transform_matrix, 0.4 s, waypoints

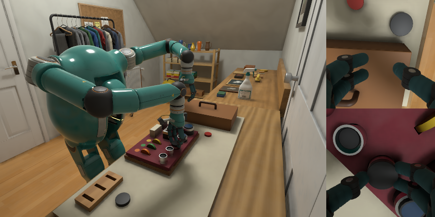R 478 10 72, 0 -1 -100, -80 60 -1, 30, tips 0 -23 144, 12 25 146, -12 23 146. L 383 328 166, 0 0 -100, -100 -1 0, 30, tips 0 24 145, 12 -23 147, -12 -23 147. Base. Camera 775 -608 508, -47 80 -37, 87 50 -2
right matrix: -0.597 -0.802 0.000 0.478 -0.802 0.597 -0.010 0.010 0.008 -0.006 -1.000 0.072; gripper: 0.030; thumb: 0.000 -0.023 0.144; index: 0.012 0.025 0.146; middle: -0.012 0.023 0.146
left matrix: 0.008 -1.000 -0.001 0.383 -1.000 -0.008 0.001 0.328 -0.001 0.001 -1.000 0.166; gripper: 0.030; thumb: 0.000 0.024 0.145; index: 0.012 -0.023 0.147; middle: -0.012 -0.023 0.147
base: 0.000 0.000 0.000

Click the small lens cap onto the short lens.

right matrix: -0.597 -0.802 -0.001 0.477 -0.802 0.597 -0.010 0.010 0.009 -0.005 -1.000 0.070; gripper: 0.037; thumb: 0.000 -0.027 0.144; index: 0.012 0.029 0.146; middle: -0.012 0.027 0.146
left matrix: 0.008 -1.000 -0.002 0.382 -1.000 -0.008 0.001 0.328 -0.001 0.002 -1.000 0.166; gripper: 0.031
